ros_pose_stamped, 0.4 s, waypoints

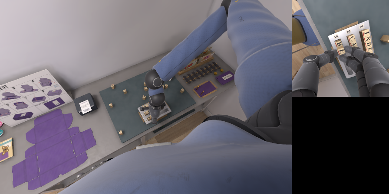R 409 -175 70, 5 2 -100, 97 -25 4, 7, tips 0 -16 176, 15 19 178, -15 7 177. Head -19 60. Camera 119 -28 897, 46 -16 -87, -33 -95 0
pose: {position: {x: 0.4086, y: -0.1746, z: 0.0704}, orientation: {x: 0.792, y: 0.610, z: 0.023, w: 0.007}}
gripper: {position: 0.0070}
thumb: {thumb_x: 0.0000, thumb_y: -0.0165, thumb_z: 0.1763}
index: {index_x: 0.0152, index_y: 0.0189, index_z: 0.1783}
middle: {middle_x: -0.0152, middle_y: 0.0071, middle_z: 0.1766}
head: {pan: -0.331, tilt: 1.055}

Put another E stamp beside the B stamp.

pose: {position: {x: 0.4081, y: -0.1724, z: 0.0607}, orientation: {x: 0.792, y: 0.610, z: 0.023, w: 0.007}}
gripper: {position: 0.0000}
thumb: {thumb_x: 0.0000, thumb_y: -0.0130, thumb_z: 0.1751}
index: {index_x: 0.0152, index_y: 0.0135, index_z: 0.1763}
middle: {middle_x: -0.0152, middle_y: 0.0079, middle_z: 0.1773}
head: {pan: -0.331, tilt: 1.052}
